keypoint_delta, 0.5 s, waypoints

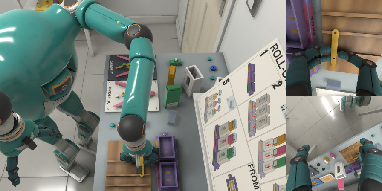R -283 613 244, 0 100 0, 49 0 87, 126, tips 0 -75 146, 12 74 147, -12 74 147. L -12 807 304, 9 100 0, -100 9 -3, 15, tips 0 17 130, 12 -15 131, -12 -16 131. Base. Camera 823, 0 81 58, 100 1 0

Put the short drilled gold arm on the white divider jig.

R500500500 L500502500511499500489502499t500494500i500505500m500505500 B500500500
